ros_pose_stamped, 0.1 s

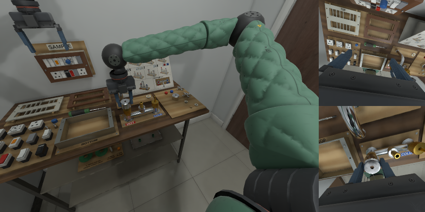R 613 -58 961, 0 0 -100, 2 -100 0, 47. L 827 187 1176, 0 0 -100, 0 -100 0, 110. Base. Head -23 38. Camera 142 -33 1293, 72 -31 -62, -39 -92 0
right_pose: {position: {x: 0.6132, y: -0.0583, z: 0.9610}, orientation: {x: 1.000, y: 0.008, z: -0.001, w: 0.001}}
right_gripper: {position: 0.0470}
left_pose: {position: {x: 0.8272, y: 0.1868, z: 1.1761}, orientation: {x: -1.000, y: 0.000, z: 0.001, w: 0.001}}
left_gripper: {position: 0.1100}
base: {forward: 0.0000, left: 0.0000, turn_left: 0.000}
head: {pan: -0.402, tilt: 0.663}

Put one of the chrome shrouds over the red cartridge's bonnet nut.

right_pose: {position: {x: 0.6131, y: -0.0585, z: 0.9530}, orientation: {x: 1.000, y: 0.008, z: -0.001, w: 0.001}}
right_gripper: {position: 0.0422}
left_pose: {position: {x: 0.8277, y: 0.1868, z: 1.1758}, orientation: {x: -1.000, y: 0.000, z: 0.001, w: 0.001}}
base: {forward: 0.0000, left: -0.0001, turn_left: 0.000}
